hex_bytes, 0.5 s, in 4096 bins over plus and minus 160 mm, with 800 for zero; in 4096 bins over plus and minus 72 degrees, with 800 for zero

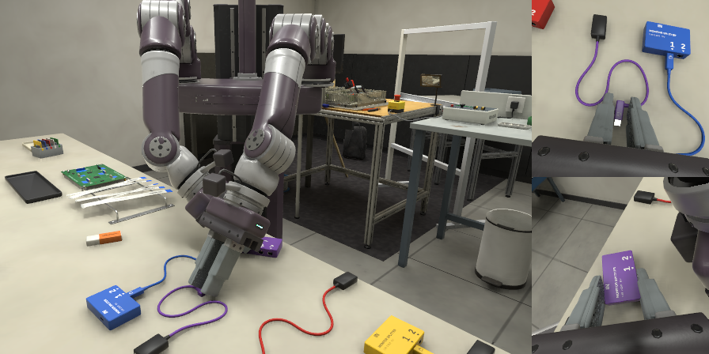R -24 320 620, 73 66 -19, -26 1 -96, 44. L -86 325 484, -42 80 -43, -71 0 70, 21. Camera 344, 0 31 95, 100 -1 0

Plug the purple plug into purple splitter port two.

800800800800800800A3E8198027E5806807805FFF
